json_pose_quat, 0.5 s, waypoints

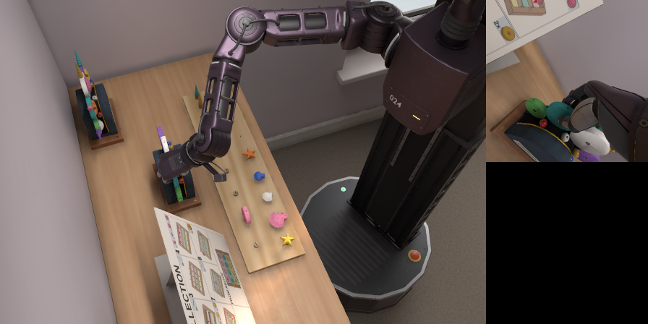R 595 -294 169, -12 -36 -92, 96 -28 -1, 6, tips 13 29 104, 21 49 105, 4 48 105, -8 36 47, -18 35 43. Base. Camera 863 303 1215, -34 -42 -84, -77 64 0
{"arm": {"position": [0.595, -0.294, 0.169], "rotation": [0.110, 0.785, 0.588, -0.159], "gripper": 0.006, "thumb": [0.013, 0.029, 0.104], "index": [0.021, 0.049, 0.105], "middle": [0.004, 0.048, 0.105], "ring": [-0.008, 0.036, 0.047], "little": [-0.018, 0.035, 0.043]}, "base": [0.000, 0.000, 0.000]}

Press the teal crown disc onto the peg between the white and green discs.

{"arm": {"position": [0.596, -0.293, 0.170], "rotation": [0.111, 0.785, 0.588, -0.159], "gripper": 0.013, "thumb": [0.013, 0.025, 0.105], "index": [0.021, 0.053, 0.105], "middle": [0.003, 0.052, 0.105]}}
